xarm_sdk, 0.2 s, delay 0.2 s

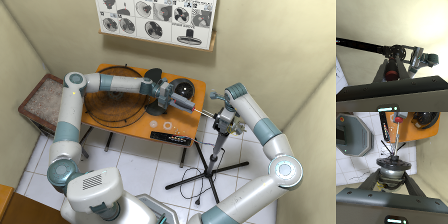R 640 -181 984, 0 -2 -100, 100 -2 0, 81. L 640 2 954, 1 -100 2, 34 2 94, 30. Base. Camera 37 -262 2259, 36 24 -90, 50 -87 -3
right.set_servo_cartesian([639.7, -181.2, 983.9, -180.0, 1.1, 89.0])
right.set_gripper_position(541)
left.set_servo_cartesian([639.6, 1.6, 953.7, 88.6, 20.0, -0.1])
left.set_gripper_position(199)
base.move(0.0, 0.0, 0.0)

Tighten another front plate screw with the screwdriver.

right.set_servo_cartesian([639.9, -180.7, 983.9, -180.1, 1.0, 89.0])
right.set_gripper_position(474)
left.set_servo_cartesian([641.2, -3.7, 953.6, 88.4, 23.6, -0.1])
left.set_gripper_position(134)
